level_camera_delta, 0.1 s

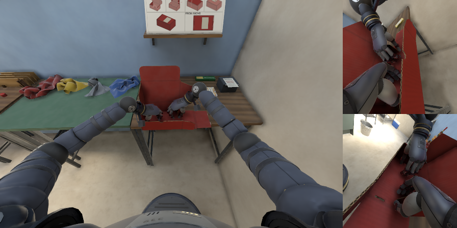R 34 539 456, 0 100 1, -100 0 2, 24, tips 17 32 122, 21 68 124, 4 75 124, -12 83 121, -27 85 109. L -101 538 426, -6 99 14, -87 2 -49, 45, tips 15 -17 124, 21 -76 125, 4 -76 125, -13 -77 121, -28 -79 109. Base. Head 1 49. Camera 1426, 0 75 66, 100 0 0

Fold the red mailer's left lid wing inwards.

R500502503500500500537t498473502i500516501m500508502r500500500l500500500 L499516501499500500497t504494500i500493501m500500500r500500500l500500500 B500500500 E499500
